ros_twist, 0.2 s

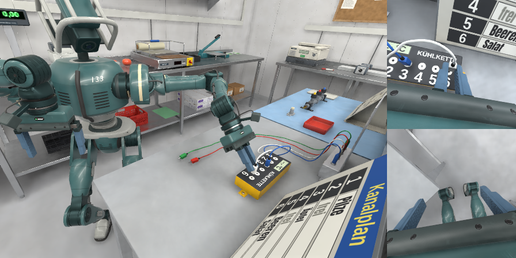R 416 8 144, 0 0 -100, 0 -100 0, 110. L 476 559 85, 60 37 -71, 52 -85 -1, 14. Base. Camera 889 270 465, -85 19 -49, 19 98 6

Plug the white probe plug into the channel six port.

right_twist: {linear: {x: 0.000, y: 0.000, z: 0.000}, angular: {x: 0.00, y: 0.00, z: 0.00}}
right_gripper: {position: 0.110}
left_twist: {linear: {x: 0.001, y: 0.000, z: -0.023}, angular: {x: 0.00, y: 0.00, z: 0.00}}
left_gripper: {position: 0.000}
cmd_vel: {linear: {x: 0.000, y: 0.000}, angular: {z: 0.00}}
